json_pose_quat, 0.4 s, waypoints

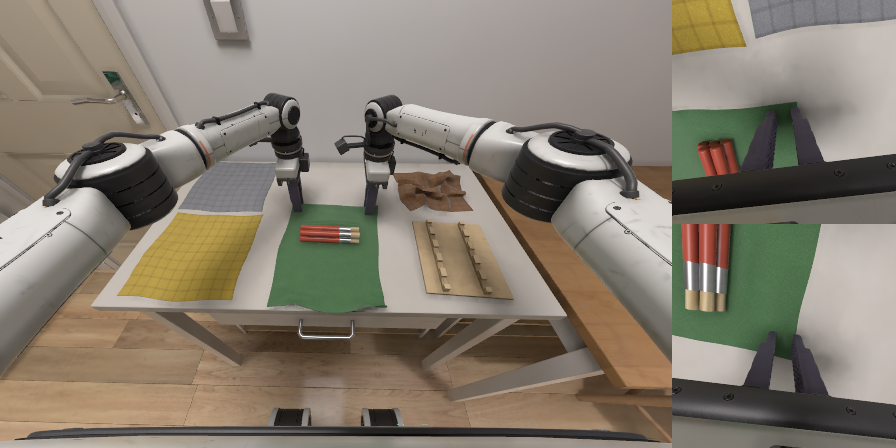R 614 -93 814, 0 1 -100, 100 -2 0, 22. L 626 111 814, 1 -1 -100, 100 -1 1, 22. Base. Head 0 48. Camera 148 0 1259, 67 0 -74, 0 -100 0
{"right": {"position": [0.614, -0.093, 0.814], "rotation": [0.001, -0.715, -0.699, -0.003], "gripper": 0.022}, "left": {"position": [0.626, 0.111, 0.814], "rotation": [0.005, 0.712, 0.702, -0.001], "gripper": 0.022}, "base": [0.000, 0.000, 0.000], "head": [0.002, 0.839]}

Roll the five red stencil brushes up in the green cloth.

{"right": {"position": [0.614, -0.093, 0.810], "rotation": [0.000, -0.715, -0.699, -0.003], "gripper": 0.014}, "left": {"position": [0.626, 0.111, 0.810], "gripper": 0.014}}
